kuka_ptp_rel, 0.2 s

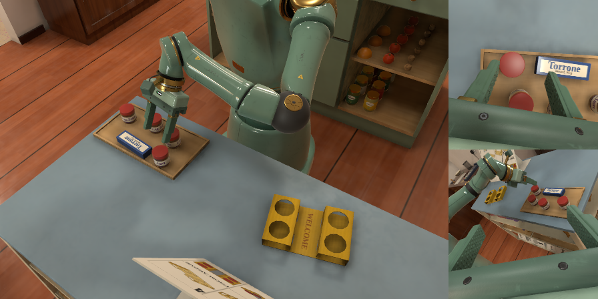R joints 10 65 41 142 -80 75 -13, 373 -223 1094, 41 85 -34, 78 -52 -36, 110. L joints 80 38 -64 116 93 -124 -63, 563 169 884, 47 6 -88, 14 -99 1, 62. Torso joints 208. Base. Camera 836 835 1568, -39 -55 -74, -78 62 -4

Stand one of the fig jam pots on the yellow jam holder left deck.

L: PTP_REL {A1 -0.24, A2 0.77, A3 -0.45, A4 -1.22, A5 -0.67, A6 -0.15, A7 2.68}
